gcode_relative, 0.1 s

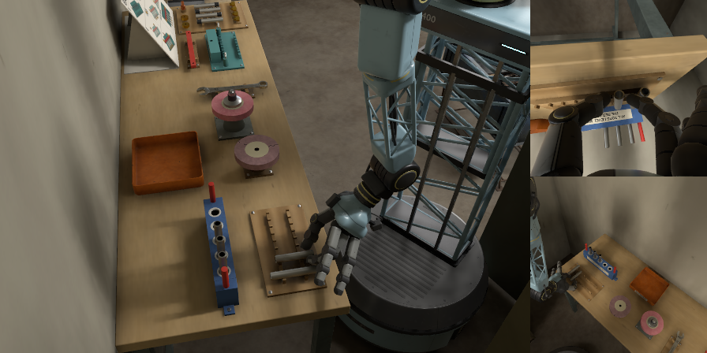R 630 -7 889, 61 -29 -74, 59 79 18, 26, tips 0 -26 176, 30 124 157, 0 24 178, -30 125 157. Camera 1247 427 1884, -51 -48 -71, -68 73 -1

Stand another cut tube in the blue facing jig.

G91 G1 X-0.3 Y0.3 Z-2.3 A0.0 B0.0 C0.0 S26.0
